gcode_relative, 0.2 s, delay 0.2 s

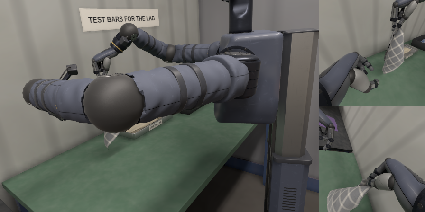R 589 -19 361, 19 1 -98, 90 40 18, 0, tips 15 40 126, 19 53 126, 6 45 63, -10 43 56, -22 42 51. L 562 187 278, -26 -55 -79, -81 57 -13, 15, tips 15 -26 124, 15 -69 125, 6 -44 74, -10 -40 66, -22 -39 60. Base. Camera 83 809 530, 29 -90 -31, -96 -28 -9

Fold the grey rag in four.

T1 G91 G1 X-6.3 Y-5.3 Z10.0 A1.0 B0.6 C-1.2 S0.0
T2 G91 G1 X-1.7 Y-7.0 Z1.2 A-0.3 B0.1 C0.0 S16.3
